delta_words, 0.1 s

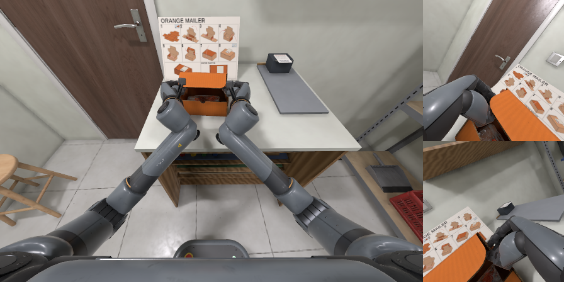R 63 302 527, -54 29 79, 81 -7 58, 5, tips 17 35 123, 24 58 126, 6 56 127, -13 50 120. L -115 303 537, 43 29 85, 88 6 -47, 3, tips 18 -39 123, 25 -61 126, 6 -55 125, -13 -54 120. Base. Head 0 50. Camera 1225, 0 77 64, 100 0 0

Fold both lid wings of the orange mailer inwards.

R left 5 down 4 away 1 tipnear 1 ccw 1 close 5t503514495i499489496m500493496r500500500 L right 4 down 3 away 2 tipnear 1 cw 1 close 3t502485494i499517494m500507497r500500500 B500500500 E499500
